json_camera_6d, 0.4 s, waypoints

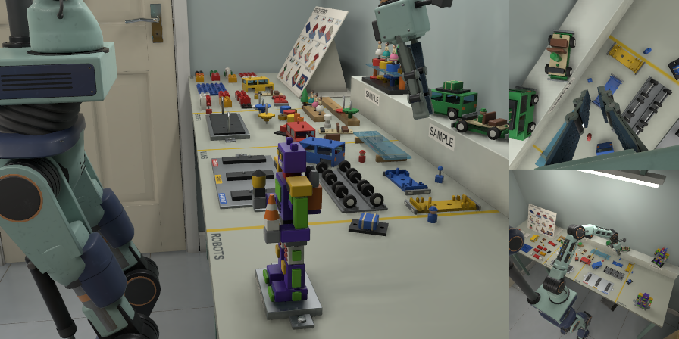R 295 -113 988, 26 96 15, -54 27 -80, 18. Base. Camera 349, -1 -95 -32
{"arm": {"position": [0.295, -0.113, 0.988], "rotation": [0.803, -0.126, -0.582, -0.538, 0.267, -0.800], "gripper": 0.018}, "base": [0.000, 0.000, 0.000]}

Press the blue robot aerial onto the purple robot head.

{"arm": {"position": [0.317, -0.049, 1.011], "rotation": [0.806, -0.133, -0.577, -0.530, 0.273, -0.803], "gripper": 0.018}, "base": [0.000, 0.000, 0.000]}
